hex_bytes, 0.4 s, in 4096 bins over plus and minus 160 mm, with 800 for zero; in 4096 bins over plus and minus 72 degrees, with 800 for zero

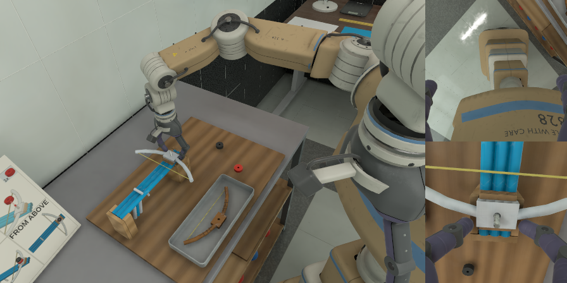R -163 716 672, 0 100 0, -85 0 53, 49, tips 0 -33 146, 0 33 147. L 139 332 175, 0 100 0, -27 0 96, 126, tips 0 75 146, 0 -74 147. Base. Camera 848, -4 71 70, 100 5 0

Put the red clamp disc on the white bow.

7A978B69F8008027D48C3800800800800800800800800800800800800000800800800800800800800800800
